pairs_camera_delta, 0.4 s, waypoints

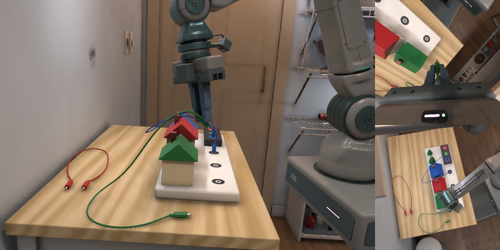R 34 -19 675, 13 98 17, 67 4 -74, 12. Base. Camera 352, 5 -97 -24

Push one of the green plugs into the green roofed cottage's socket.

position x=+40 y=-10 z=+49 rotation rx=-11.0 ry=-9.7 rz=+10.1 grip=-12 | base forward=+0 left=+0 turn_left=+0.0
